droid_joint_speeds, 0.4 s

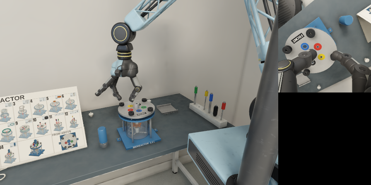R joints -7 20 47 114 -18 50 0, 444 417 233, 3 5 -100, 44 90 5, 36, tips 0 -31 176, 30 124 158, 0 29 178, -30 124 157. Torso joints 453. Base. Camera -278 473 535, 92 -15 -37, -18 -98 -4

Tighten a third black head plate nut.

[0.39, 0.11, 0.51, 0.10, -0.14, 0.06, -1.51, 0.76, 0.000, 0.000, 0.000, 0.000, 0.000, 0.000, 0.000, 0.000, 0.000, 0.000, 0.000, 0.000, -0.002, 0.000, 0.000, 0.000]
